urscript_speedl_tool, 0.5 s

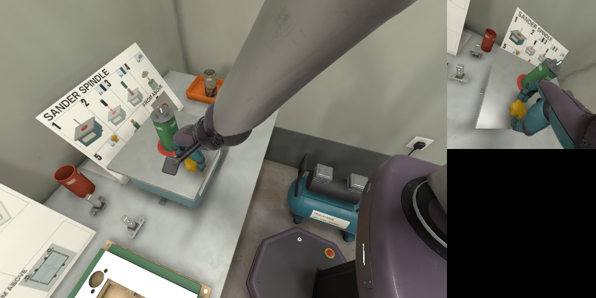R -86 430 287, 1 100 0, -73 1 68, 45, tips 15 18 124, 24 77 125, 6 78 125, -10 40 66, -21 39 59. Base. Camera 617, -1 80 60, 100 1 0

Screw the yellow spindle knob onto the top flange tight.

speedl(in_tool([0.000, 0.000, 0.003, 0.00, 0.00, -0.01]), a=5)
rq_move(174)
set_thumb([0.000, 0.005, 0.000])
set_index([0.000, -0.011, 0.000])
set_middle([0.000, -0.014, 0.000])
set_ring([0.000, 0.000, 0.000])
set_little([0.000, 0.000, 0.000])
set_base([0.000, 0.000, 0.000])
